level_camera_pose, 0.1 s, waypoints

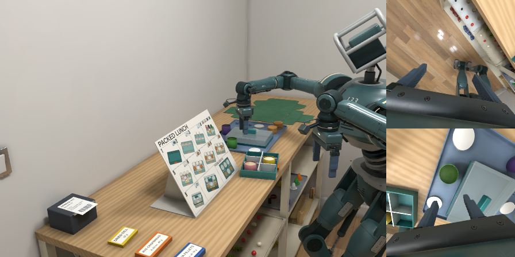R 227 652 1793, 1 100 1, -17 0 99, 60. L 394 530 1107, 0 100 0, -10 -1 99, 110. Base. Camera 751, -1 34 94, 100 3 0
R557663698501600501483500599060 L598633527500600500490499599110 B500500500

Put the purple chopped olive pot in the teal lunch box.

R551663717499600500483500599060 L598633527500600500490500599110
